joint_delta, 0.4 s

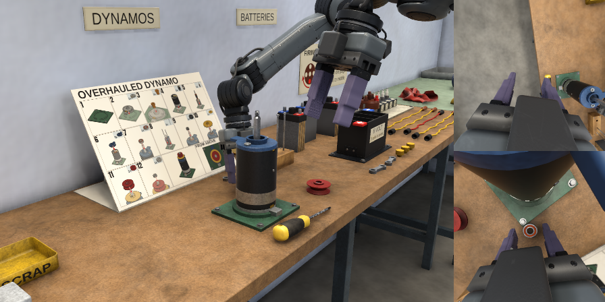R joints 11 4 -15 51 -43 -55 -60, 377 -113 43, -10 26 -96, 93 36 0, 54. L joints 3 52 -74 131 60 -85 50, 265 239 281, 31 18 -94, 50 -87 0, 56. Torso joints 727. Base. Camera 424 893 427, 0 -95 -30, -100 1 -1

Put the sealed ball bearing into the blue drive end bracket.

R525493471427547546464460 B500500500
